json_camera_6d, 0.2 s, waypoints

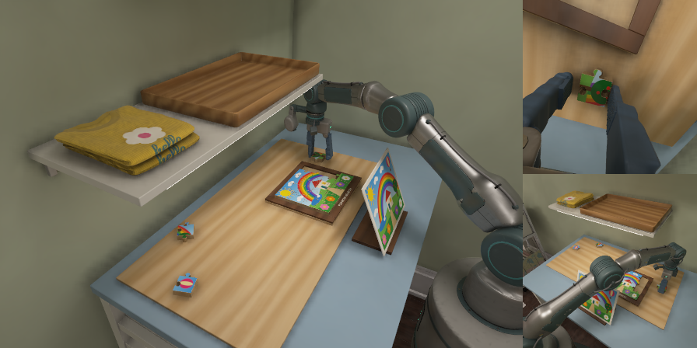R 198 -79 1361, 1 84 54, -88 -24 40, 57. Base. Camera 694, -1 -84 -54
{"arm": {"position": [0.198, -0.079, 1.361], "rotation": [-0.470, 0.478, -0.742, -0.883, -0.243, 0.402], "gripper": 0.057}, "base": [0.000, 0.000, 0.000]}

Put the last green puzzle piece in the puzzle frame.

{"arm": {"position": [0.199, -0.078, 1.362], "rotation": [-0.469, 0.478, -0.742, -0.883, -0.243, 0.402], "gripper": 0.057}, "base": [0.000, 0.000, 0.000]}
